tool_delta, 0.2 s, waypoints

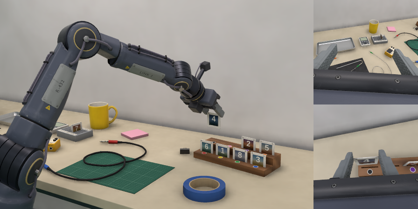R 170 390 1397, 50 65 57, 75 0 -66, 49. L -756 219 1480, 79 31 53, 55 2 -83, 110. Base. Camera 1334, -1 25 97, 100 3 0

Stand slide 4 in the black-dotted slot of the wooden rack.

R501506500498500501496 L500500500500500500500 B500500500
